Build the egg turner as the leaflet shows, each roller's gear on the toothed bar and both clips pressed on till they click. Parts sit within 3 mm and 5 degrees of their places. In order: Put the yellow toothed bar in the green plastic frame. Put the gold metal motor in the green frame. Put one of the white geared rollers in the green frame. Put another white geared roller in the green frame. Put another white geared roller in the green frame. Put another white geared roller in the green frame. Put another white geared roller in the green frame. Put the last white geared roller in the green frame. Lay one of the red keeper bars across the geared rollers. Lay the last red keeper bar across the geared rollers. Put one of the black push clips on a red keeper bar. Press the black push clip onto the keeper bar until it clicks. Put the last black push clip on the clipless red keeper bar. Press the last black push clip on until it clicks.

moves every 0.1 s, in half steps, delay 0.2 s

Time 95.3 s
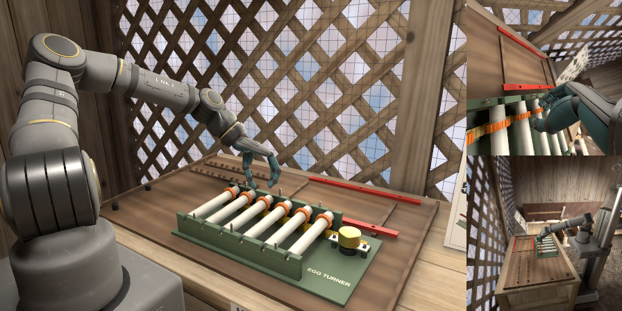C519 R516584436506597478600494501026t513520605i518558605m504558605e424511405

R609494482512424525500e674442414
R609488485509424525500e667476419
R609496485506426525500e658510430
R606516488505426527500e652544449
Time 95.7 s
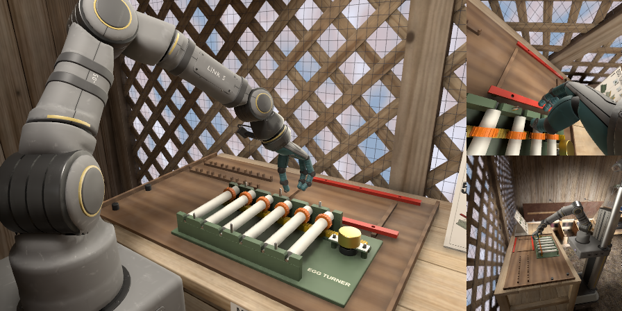C519 R534584433498599485589508545026t513520605i518558605m504558605e451496394

R589542488503438523500
R559562493503458517500
R531566497503478508500
R511552500
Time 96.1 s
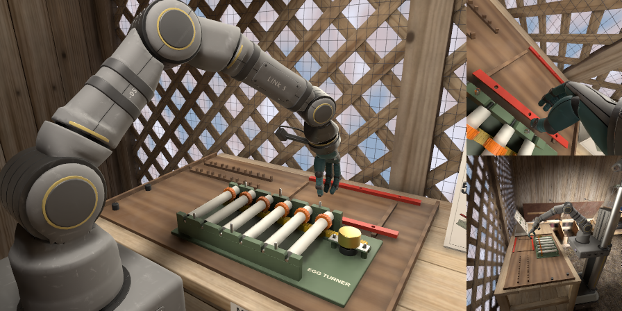C519 R550588431490598484563519576026t513520605i518558605m504558605e476501386

R503534500
hold
hold
hold
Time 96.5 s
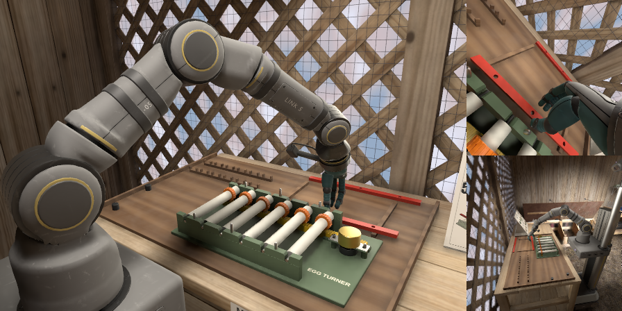C519 R553596431489598484558519579026t513520605i518558605m504558605e484507385

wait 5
R497510503
R497522503
R497528503
R499526501t500503500i499497500m500497500
